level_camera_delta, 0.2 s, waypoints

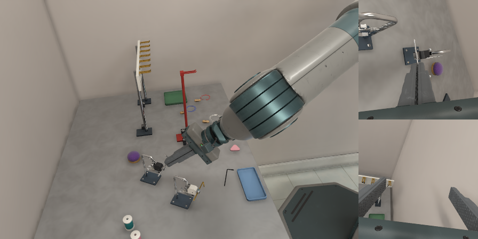R 148 128 1234, -89 37 27, 18 -28 94, 128. L -90 686 693, -78 62 11, -58 -77 26, 2. Camera 769, -5 59 80, 100 8 0

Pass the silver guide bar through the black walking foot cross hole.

R500500500500500500500 L498499496500500500499
